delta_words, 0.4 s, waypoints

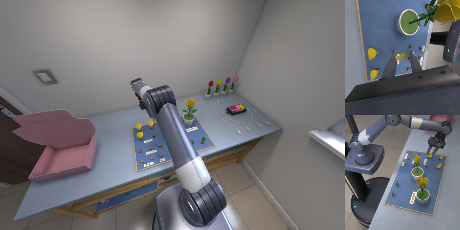R -136 560 548, 32 90 -30, 59 -44 -68, 34. Base. Camera 751, 0 71 71, 100 0 0

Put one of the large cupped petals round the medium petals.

R right 26 up 46 away 3 tipaway 16 cw 32 tipright 17 close 4 B500500500
